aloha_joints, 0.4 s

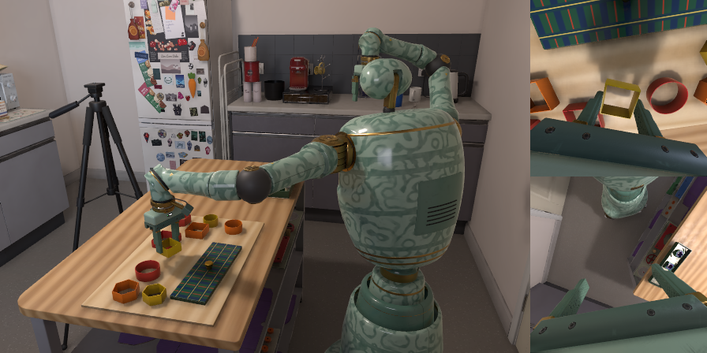R joints 151 34 -91 101 -95 135 -157, 387 -139 394, 0 0 -100, 0 100 0, 110. L joints 104 114 -96 80 122 -101 23, 230 723 59, 1 0 -100, -43 90 0, 52. Torso joints 223. Base. Camera -877 953 695, 83 -42 -36, -46 -89 -2
[1.811, 1.983, -1.680, 1.399, 2.131, -1.757, 0.402, 0.47, 2.632, 0.598, -1.590, 1.761, -1.665, 2.353, -2.744, 1.00, 0.223, 0.000, 0.000, 0.000]

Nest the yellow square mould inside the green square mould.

[1.743, 1.988, -1.585, 1.657, 2.158, -1.808, 0.726, 0.43, 2.632, 0.599, -1.590, 1.762, -1.665, 2.353, -2.744, 1.00, 0.223, 0.000, 0.000, 0.000]
